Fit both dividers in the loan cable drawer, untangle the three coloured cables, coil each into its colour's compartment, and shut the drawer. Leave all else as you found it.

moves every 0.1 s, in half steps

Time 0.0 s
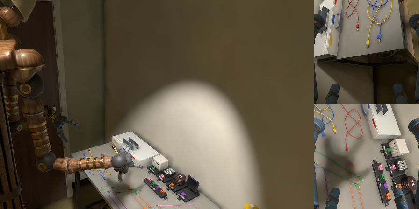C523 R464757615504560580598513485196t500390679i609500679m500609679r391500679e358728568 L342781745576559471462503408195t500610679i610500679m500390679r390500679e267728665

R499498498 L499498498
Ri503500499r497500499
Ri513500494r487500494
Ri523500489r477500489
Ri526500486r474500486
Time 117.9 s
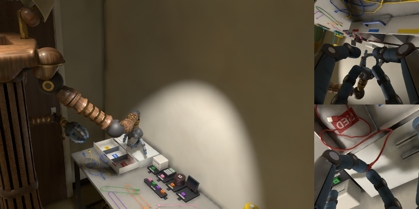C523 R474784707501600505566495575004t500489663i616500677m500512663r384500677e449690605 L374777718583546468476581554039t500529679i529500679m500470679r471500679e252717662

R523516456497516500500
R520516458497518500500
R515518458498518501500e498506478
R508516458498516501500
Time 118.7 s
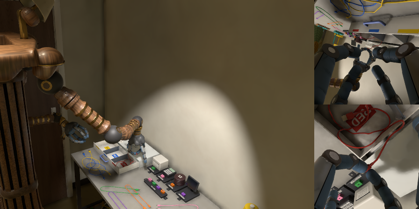C523 R479789693501600503579498561004t500489663i616500677m500512663r384500677e446695595 L374777718583546468476581554039t500529679i529500679m500470679r471500679e252717662

R497498500
hold
R498502494
R492516481498504501500
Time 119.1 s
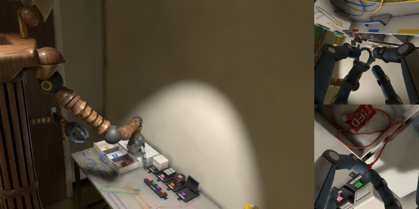C523 R478790693501600502579498561004t500489663i616500677m500512663r384500677e446695595 L374777718583546468476581554039t500529679i529500679m500470679r471500679e252717662

R482530468496506501500
R470536472
R462536484
R459536497
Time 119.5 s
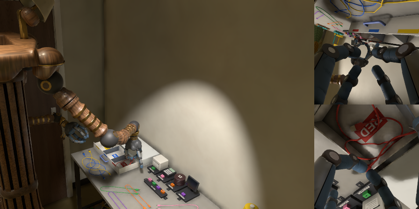C523 R472798688500600501581499559004t500489663i616500677m500512663r384500677e442700591 L374777718583546468476581554039t500529679i529500679m500470679r471500679e252717662

R457536504498500501500
R458536508e487510516
R462534507
R468530505
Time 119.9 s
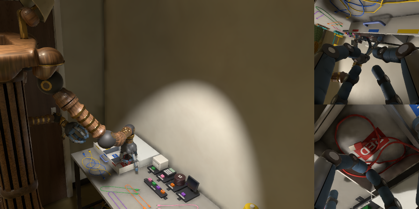C523 R463807689500600500580500559004t500489663i616500677m500512663r384500677e438703594 L374777718583546468476581554039t500529679i529500679m500470679r471500679e252717662

R473524504
R478520505
R481516502
R490508500
